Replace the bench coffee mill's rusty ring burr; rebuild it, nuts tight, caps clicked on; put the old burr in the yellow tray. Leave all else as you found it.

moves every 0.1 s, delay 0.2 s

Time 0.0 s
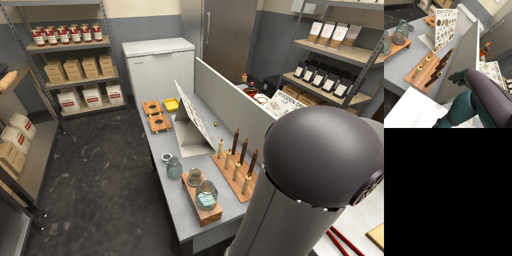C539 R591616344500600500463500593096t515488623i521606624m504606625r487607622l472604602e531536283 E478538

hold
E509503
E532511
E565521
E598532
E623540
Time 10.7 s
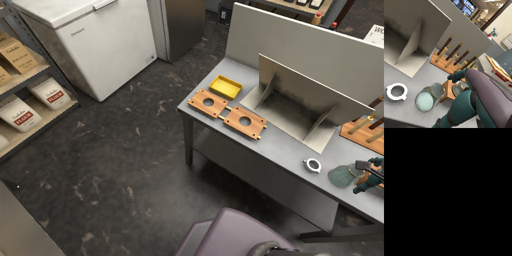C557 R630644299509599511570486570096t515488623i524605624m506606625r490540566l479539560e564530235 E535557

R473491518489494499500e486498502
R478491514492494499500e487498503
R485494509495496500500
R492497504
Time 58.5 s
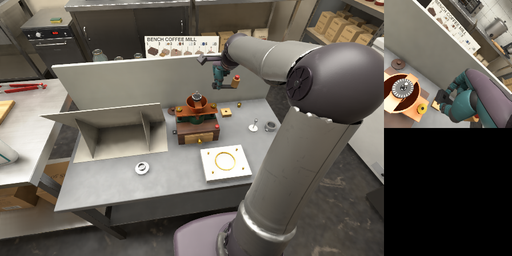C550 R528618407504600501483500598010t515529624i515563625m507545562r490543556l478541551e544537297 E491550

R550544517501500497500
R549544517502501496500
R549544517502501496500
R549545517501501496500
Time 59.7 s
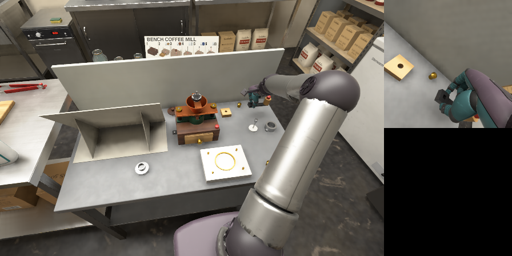C550 R580666427515599503484500599010t515529624i515563625m507545562r490543556l478541551e572568325 E491550

R503523500
R500512500
R500505499
hold
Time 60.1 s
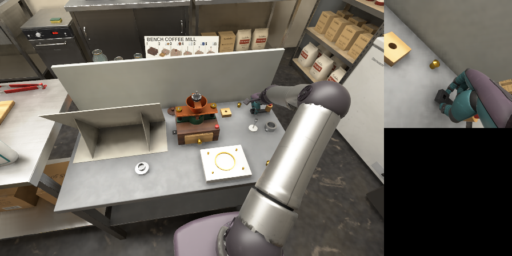C550 R584677428516599504485499599010t515529624i515563625m507545562r490543556l478541551e574574329 E491550

R500499499
hold
hold
hold
hold
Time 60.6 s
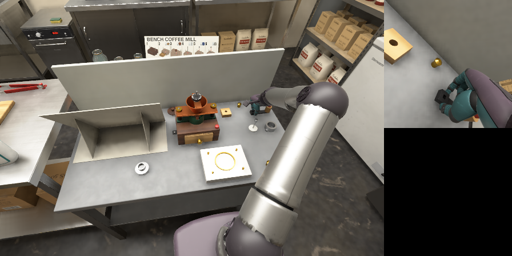C550 R584678428516599504485499599010t515529624i515563625m507545562r490543556l478541551e574574329 E491550

R498499499
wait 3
R500498499500499500500t503531488i506469486
Rt501511497i502489497
Rt500499500i500501500
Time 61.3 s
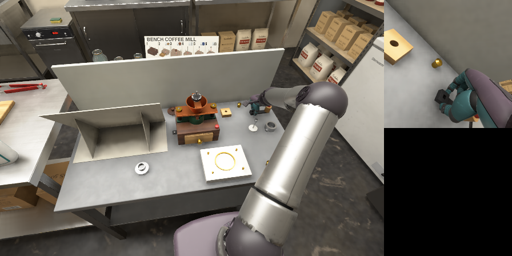C550 R584678428516599504485499599010t515529624i515563625m507545562r490543556l478541551e574574329 E491550

R500497499t500497500i500503500
R499487499t500495500i500505500
R497475498500501500500t500485499i500516499m500499505r500499502l500500503
R489461495500501501500t500487500m500499506r500498506l500499503e492477487
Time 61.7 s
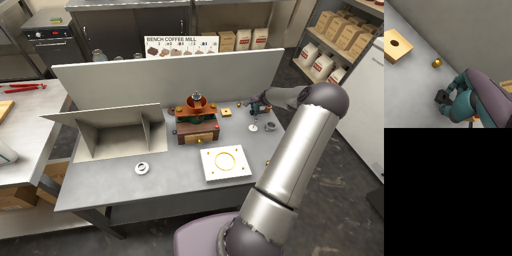C550 R584678428516599504484499599014t515526624i515566626m507545562r490543556l478541551e574574328 E491550

R479454489t500491500i500510500m499501507r500499504l501498506
R467454483499500503500t500498500i500502500m499500506r500499503l500499504
R457459478499500503500m500500505r500500502l500500503
R451465476499500504500t500501500m500499504l500500502
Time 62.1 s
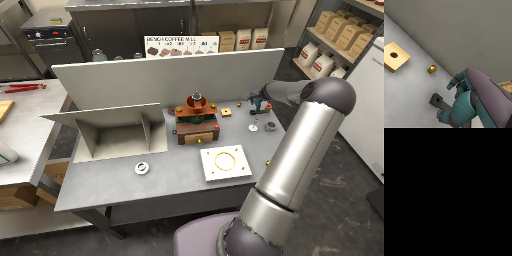C550 R580665426515599504485498599034t515513624i515580625m506545569r490541561l479540556e570564323 E491550

R448467475499500504500r500500502l501499502
R448467475498500504500r500500502l501499502
R448466474498500504500r500500502
R449466475499500504500r500500502
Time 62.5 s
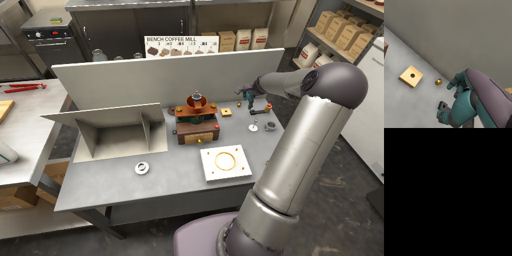C550 R563653418511599503485499599033t515514624i515580625m506544574r490541563l479539558e561552315 E491550

R449467475499500505500
R449467475499500505500
R449468474499500504500r500499501
R448469474499500504500
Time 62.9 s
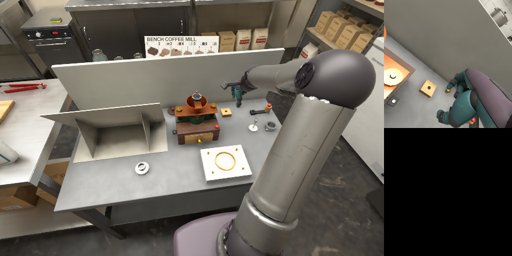C550 R548643411507600502485499599032t515514624i515580625m506544574r490541565l479539559e553544308 E491550

R450474475498500504500
R461493481499500504500
R474514487
R488526493
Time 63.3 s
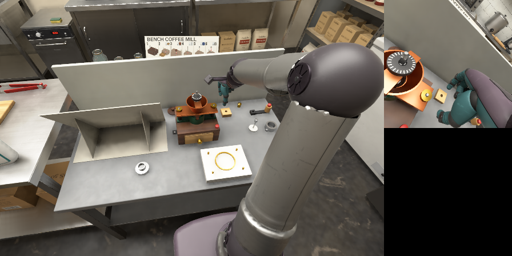C550 R528632402502600501485500599032t515514624i515580625m506544574r490540566l479539559e543537297 E491550

R495525497
R499516498
hold
R501502499500500500500
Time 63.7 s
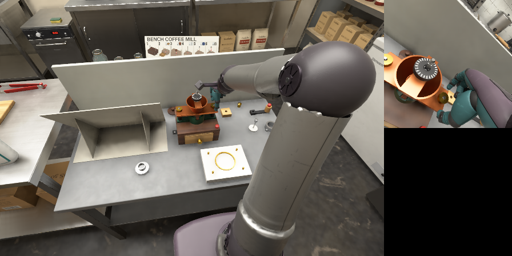C550 R523640399500600500485500599032t515514624i515580625m506544574r490540566l479539559e542538300 E491550

hold
hold
hold
hold
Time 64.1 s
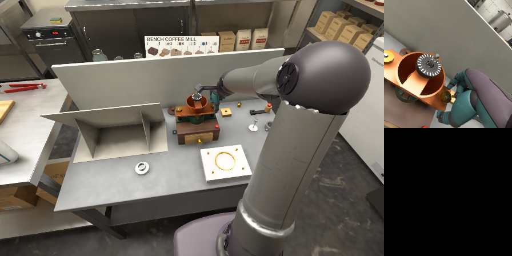C550 R523641399500600500485500599032t515514624i515580625m506544574r490540566l479539559e542538301 E491550

hold
R501500499
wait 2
R492499488
R485499476
R490499467
R503499468
R521499479
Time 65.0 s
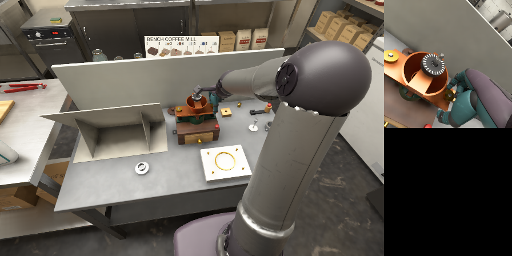C550 R521641395500600500485500599033t515514624i515581625m506544574r490540566l479539559e540536296 E491550

R532499493i499498500
R531499511
R521499525
R499500528i498505500
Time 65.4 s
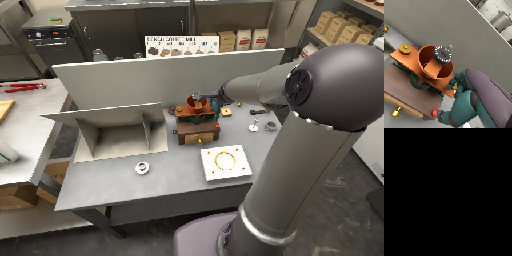C550 R526641389500600500485500599030t515514624i517575625m506544574r490540566l479539559e544536293 E491550

R481500522i498507500
R470499505i499505500
R470499489i500503501
R484499475i501499501
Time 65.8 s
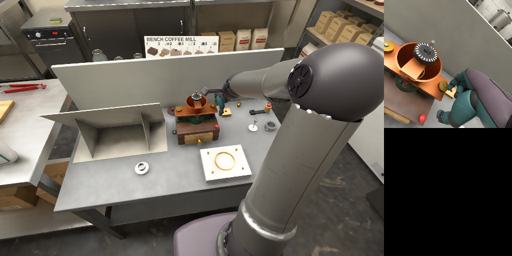C550 R526641397500600500486500599033t515514624i513580625m506544574r490540566l479539559e542538298 E491550

R502499472i502496500
R521499480i501496500
R532499493i500495500
R532499511i498495500
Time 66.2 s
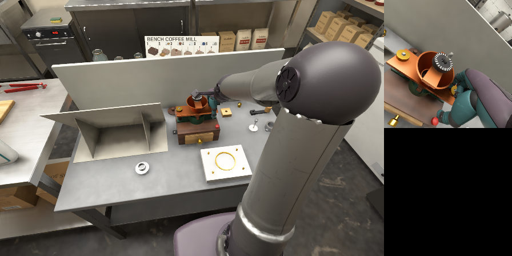C550 R521641390500600500485500599034t515514624i516583626m506544574r490540566l479539559e541535293 E491550

R523499525
R500500528i498505500
R481500522i499507500
R470499506i499506500
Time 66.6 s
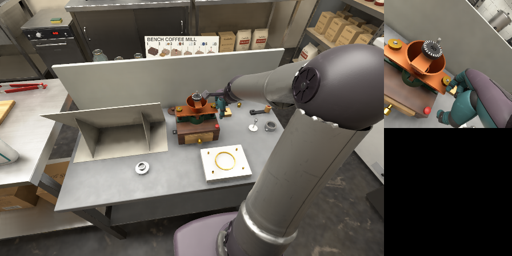C550 R529640393500600500485500599029t515514624i515573625m506544574r490540566l479539559e544537296 E491550

R470498489i501503500
R483499475
R502499471i501497500
R521499480i501497499
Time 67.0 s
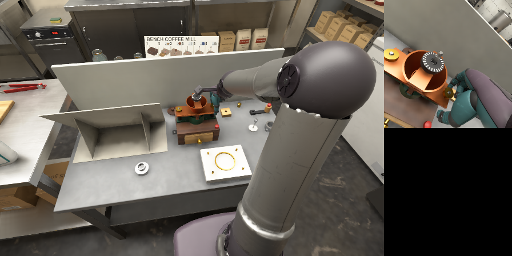C550 R521640394500600500485500599034t515514624i514584625m506544574r490540566l479539559e539536295 E491550

R532499494i500496499
R531500512
R521499525
R500500527i498505501
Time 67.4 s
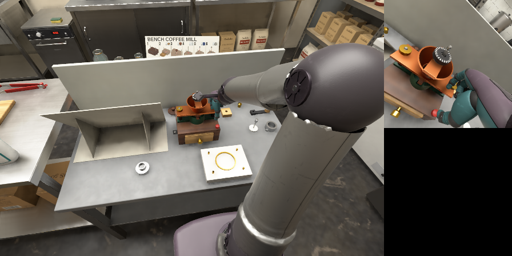C550 R526640389500600500485500599030t515514624i517575624m506544574r490540566l479539559e543535293 E491550

R482500522i498507501
R470499506i499508501
R468499490i500506501
R482499476i502501501
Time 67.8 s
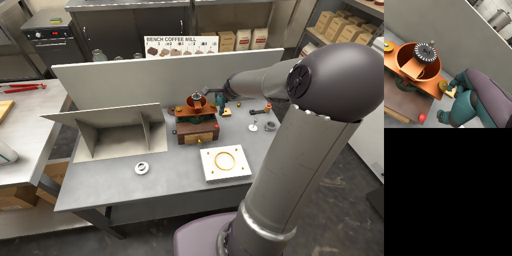C550 R526640396500600500486500599032t515514624i513579625m506544574r490540566l479539559e541537298 E491550

R502499472i502497500
R521499480i501496500
R532499493i500494500
R532499511i498494500
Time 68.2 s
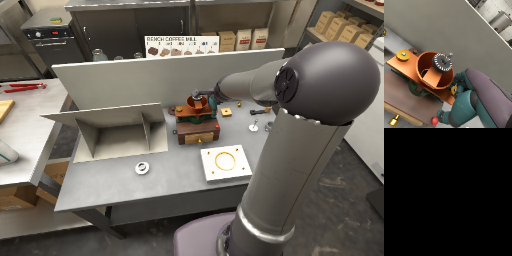C550 R521640390500600500485500599035t515514624i516585626m506544574r490540566l479539559e540535292 E491550

R524499525i496499499
R500500528
R481500522i498506500
R470500505i499505500
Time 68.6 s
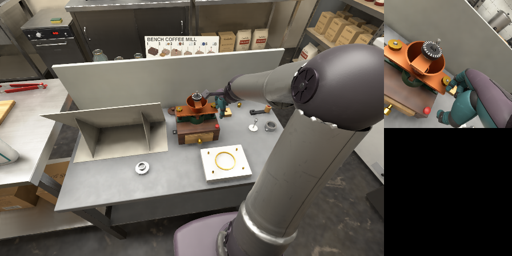C550 R529640393500600500485500599030t515514624i515574625m506544574r490540566l479539559e544537296 E491550

R469499489
R483499475
R502498471i501496500
R521499480i501495500
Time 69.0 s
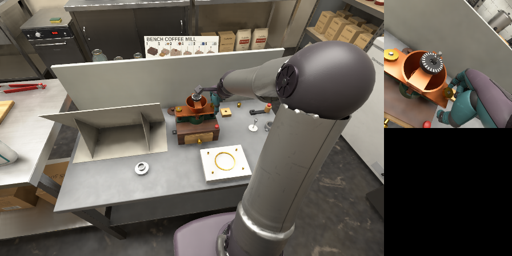C550 R521640394500600500485500599034t515514624i514584625m506544574r490540566l479539559e539536295 E491550

R532499493
R532500511i499495500e521505508
R522499525i498501501
R500500528i498504501
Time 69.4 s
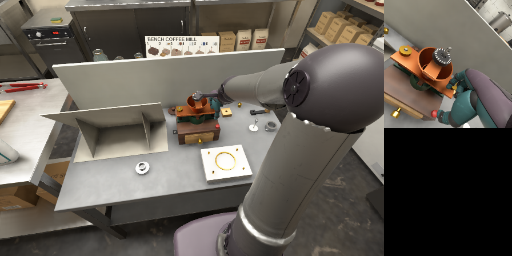C550 R526640389500600500485500599030t515514624i517575625m506544574r490540566l479539559e543535292 E491550

R483500524i498507501
R479499520i499507500
R484498517i500504500
R494498512i501501500
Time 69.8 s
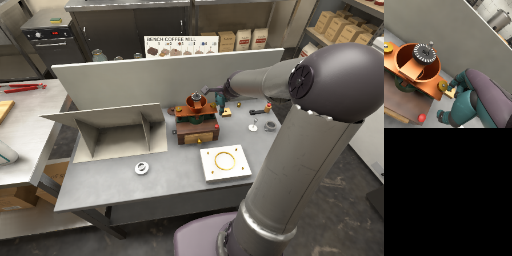C550 R526640397500600500485500599032t515514624i514579626m506544574r490540566l479539559e542538299 E491550

Ri501499500
hold
hold
hold
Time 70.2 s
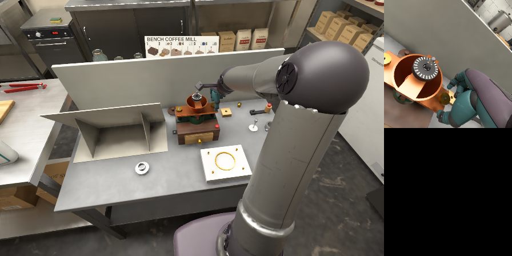C550 R524640401500600500485500599032t515514624i515580626m506544574r490540566l479539559e542539301 E491550

R491500485
R485501471
R490501462
R504500465
R521500478
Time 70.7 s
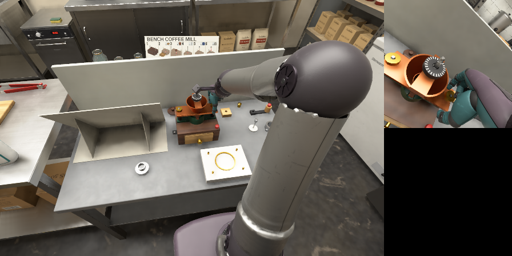C550 R520640395500600500485500599032t515514624i515580626m506544574r490540566l479539559e540537298 E491550

R532500493
R531500511i498498499
R522499524
R500500527i497506500
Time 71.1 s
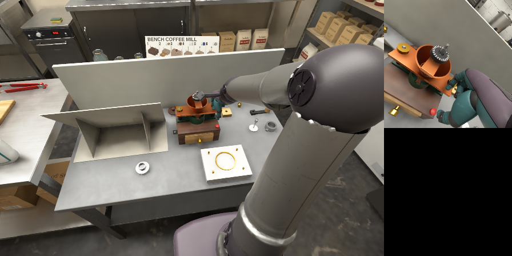C550 R527640390500600500485500599029t515514624i516574625m506544574r490540566l479539559e543535293 E491550

R482500522i498508500
R470500506i499507500
R470498489
R483498475
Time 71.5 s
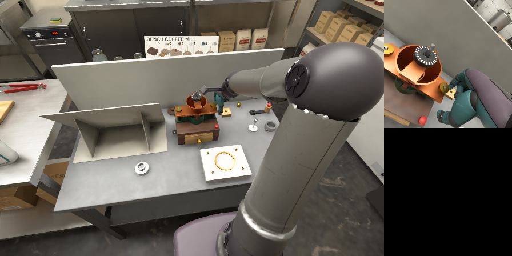C550 R526640396500600500486500599033t515514624i513580625m506544574r490540566l479539559e543537297 E491550

R502498471i501497501
R521499480i501495501
R532500494i501494500
R532501511i499493500
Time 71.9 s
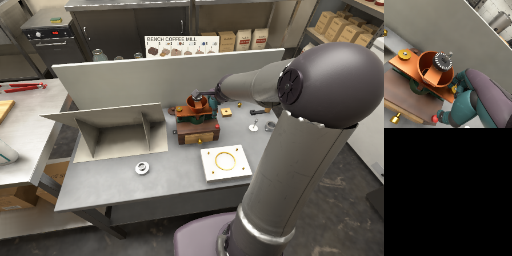C550 R521639390500600500485500599035t515514624i515585625m506544574r490540566l479539559e540535293 E491550

R524500525i497498500
R501500528i497505500
R482500522i498507500
R470500506i499508500
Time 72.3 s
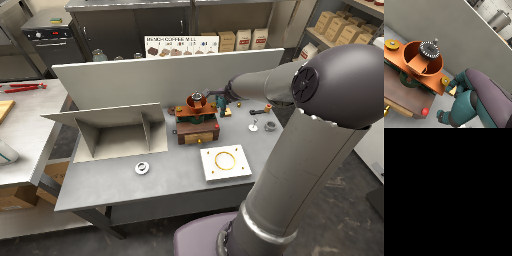C550 R529640394500600500485500599029t515514624i515573625m506544574r490540566l479539559e544537296 E491550

R468499489i500506500
R482499476i501501500
R501499471i501498500
R521500480i501497500
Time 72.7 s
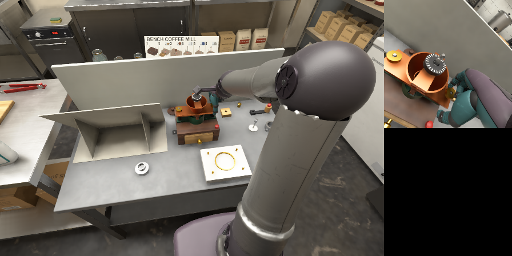C550 R520640393500600500485500599034t515514624i514583625m506544574r490540566l479539559e539536295 E491550

R532500494
R531500512i499499500
R520500525i499503501
R498500527i499505501
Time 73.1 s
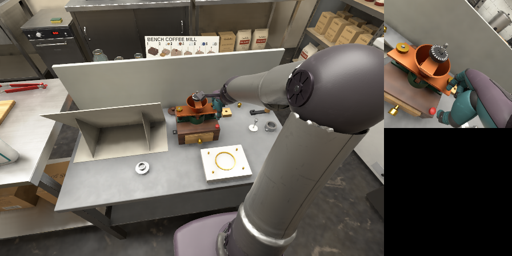C550 R528640390500600500485500599030t515514624i515576625m506544574r490540566l479539559e543535292 E491550

R482499524i500504501
R480498519i500501500
R486498516
R495499511
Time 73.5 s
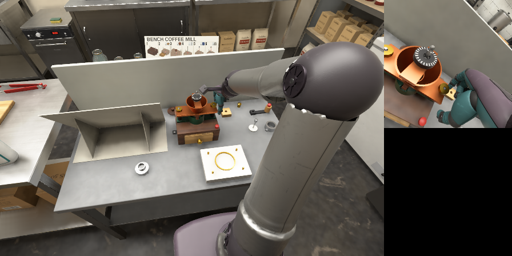C550 R525640398500600500485500599033t515514624i515581626m506544574r490540566l479539559e542538299 E491550

hold
hold
hold
Rt500505500i500494499
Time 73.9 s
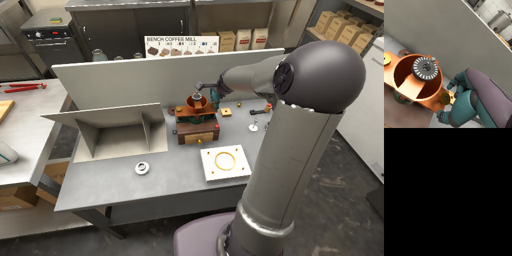C550 R524640401500600500485500599032t515514624i515580626m506544574r490540566l479539559e541539301 E491550

hold
Rt500505500i500494500
Rt500504500i500496500
Rt500503500i500496500
Rt500503500i500495500
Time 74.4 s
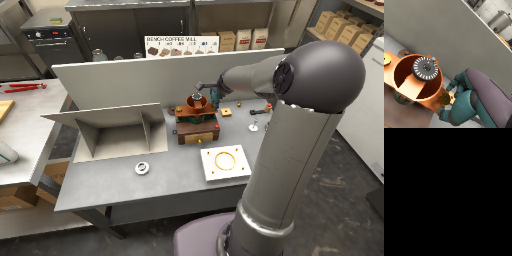C550 R524640401500600500485500599024t515520624i515574625m506544574r490540566l479539559e541539301 E491550

Rt500504500
Ri500496500
Rt500504500i500495500
Rt500504500i500495500
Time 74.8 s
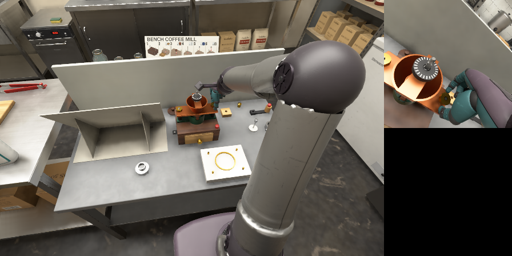C550 R524640401500600500485500599018t515524624i515569625m506544574r490540566l479539559e541539301 E491550

Rt500504500i500495500
Rt500499500i500499500
Rt500506499i501492498m500500499r500501499
Rt501514496i502485495m500500497r500500497l500500498
R501498499t502520494i503480493l501500497
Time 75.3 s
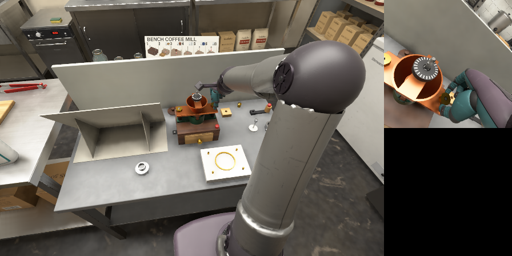C550 R524640401500600500485500599015t515525624i515566626m506544574r490540566l479539559e541539301 E491550

R501493499m500500497r500500497
R500488499t502519495i503481494m500500497r500500497l501501497
R500484499m500500497r500500497
R500484499m500500497r500500497l500500498
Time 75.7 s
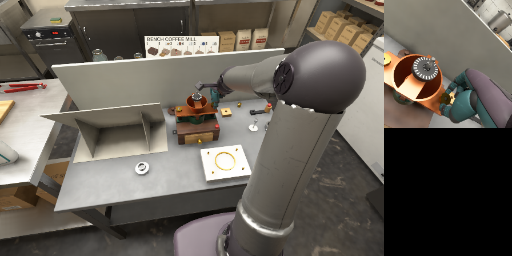C550 R524639401500600500485500599011t515528624i515564625m506544571r490540563l479539557e541538300 E491550

R501488500t503519494m500500497r500500497l500500498
hold
Rm500500497r500501498l500501498
R501499499
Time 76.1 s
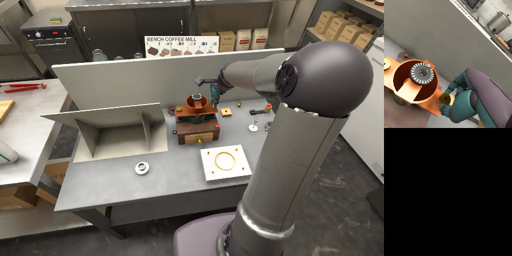C550 R523634401500600500485500599011t514527624i515564625m506544567r490540560l479539554e541537298 E491550

hold
Rm500501498r499501498l500501499
R506499497
R516500494
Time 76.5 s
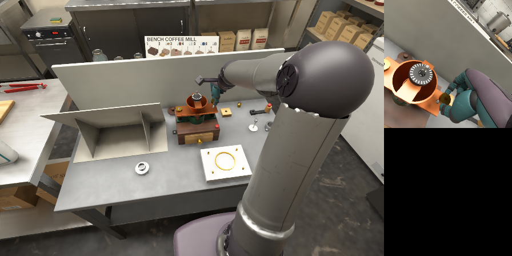C550 R524634401500600500485500599011t515528624i515564625m506544564r490541557l479540552e541537298 E491550

R530504489r500502499l500501499
R541512485
R545525484
R539539486499500501500
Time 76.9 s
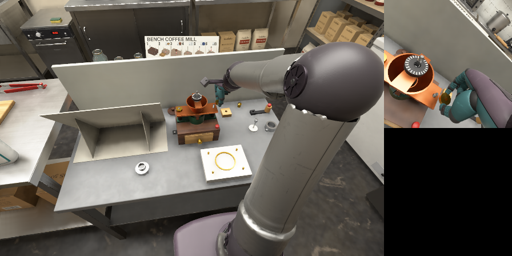C550 R532636398500600500485500599012t515528624i515564625m507545563r490543556l478542551e545537296 E491550

R530551490
R520558493
R514561494
R509562495
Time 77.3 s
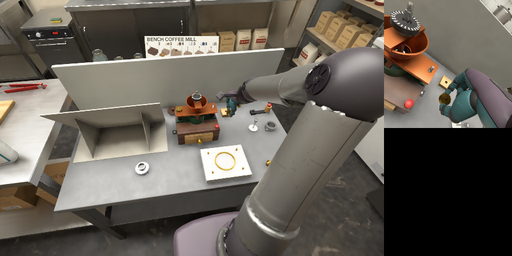C550 R543651395499600499485501599012t515528624i515564625m507545563r490543556l478542551e554541302 E491550

R507557496
R504548497
R502536498
R501525498
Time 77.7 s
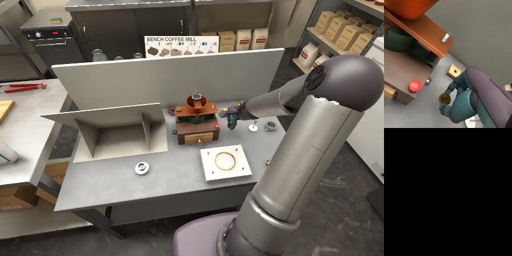C550 R545669394499600499485501599012t515528624i515564625m507545563r490543556l478542551e560548310 E491550

R500515499
hold
hold
R500500499
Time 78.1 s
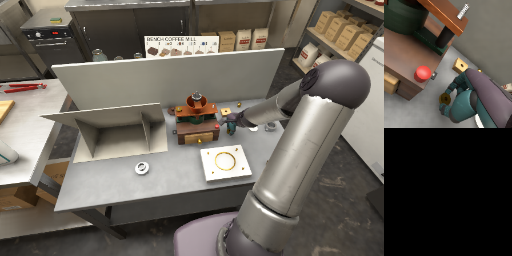C550 R546678393499600499485501599012t515528624i515564625m507545563r490543556l478542551e563554317 E491550

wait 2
R500500499500499500500t502510498i502490498
Rt500501500i500499500
Rt500498500i500502500
R500497499t500496500i500504500
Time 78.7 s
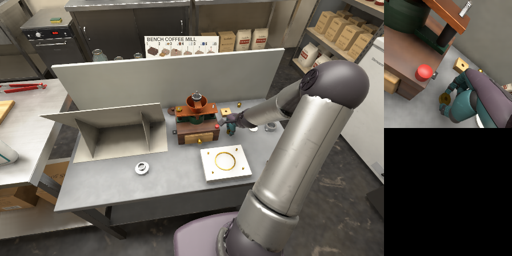C550 R546678393499600499485501599012t515527624i515565626m507545563r490543556l478542551e563554317 E491550

R500486499t500490500i500511500m500500502r500499502l500499501
R498471498t501486500i500515500m500499506r500497503l501497503
R492454492500500499500t501491500i500510500r500499505l500499504
R485444484501499497500m500500506r500499504l500499503
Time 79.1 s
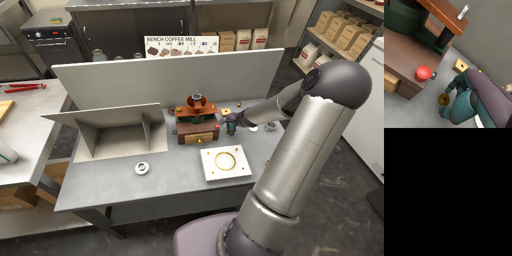C550 R546674393499600499485501599027t515518624i515575626m506545565r490542557l478541552e563552314 E491550

R477440476501497496500m500500506r500501505l501499506
R471441470501496495500r500499505
R468443467501496494500
R468444466501496494500m500500501r500499503
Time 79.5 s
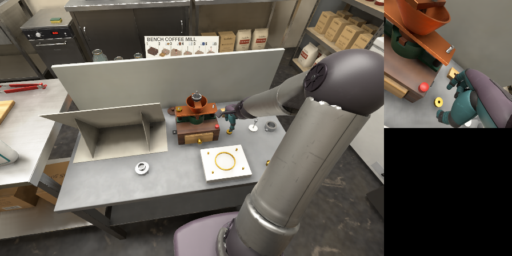C550 R539655387503600501482500598033t515514624i515580626m506544573r490541563l479539558e551539299 E491550

R467444466502496494500
R467444467502496494500
R461447472502496494500
R455452481501495493500
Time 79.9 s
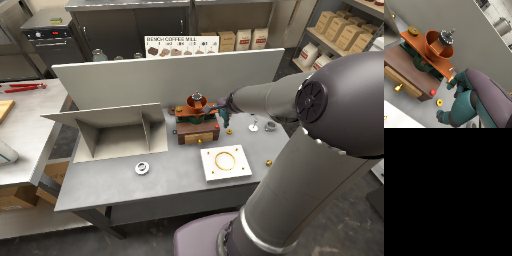C550 R528636376511599503477499597033t515514624i515580626m506544574r490540566l479539559e537532277 E491550

R448467500501495493500
R443483519501495493500
R442499533502495494500
R442507541502496494500
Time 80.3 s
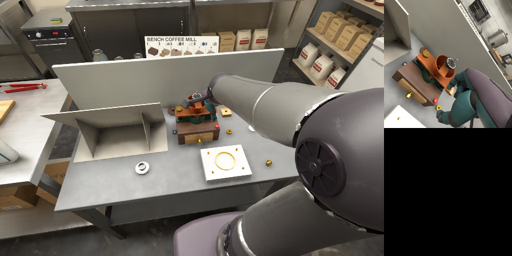C550 R512624374519598506472500596033t515514624i515580626m506544574r490540566l479539559e534531270 E491550

R443512543502496494500e495513567
R446516542502496495500
R458526532502497496500
R472535521502498497500
